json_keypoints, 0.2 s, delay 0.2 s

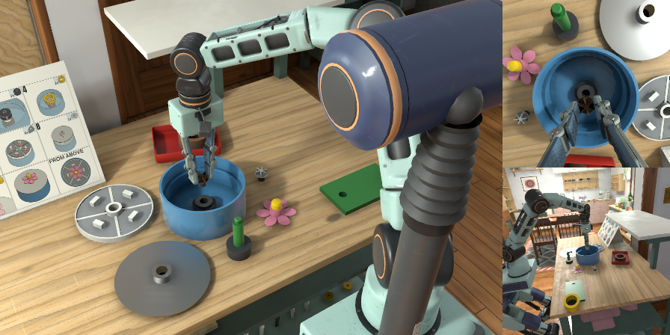R 504 141 118, -1 1 -100, 0 100 1, 26. Camera -370 543 932, 65 -40 -64, -53 -85 -1
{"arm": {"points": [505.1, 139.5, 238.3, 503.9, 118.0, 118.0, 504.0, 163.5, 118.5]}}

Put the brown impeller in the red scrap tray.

{"arm": {"points": [539.9, 137.4, 284.7, 556.0, 126.7, 165.8, 557.7, 146.8, 165.9]}}
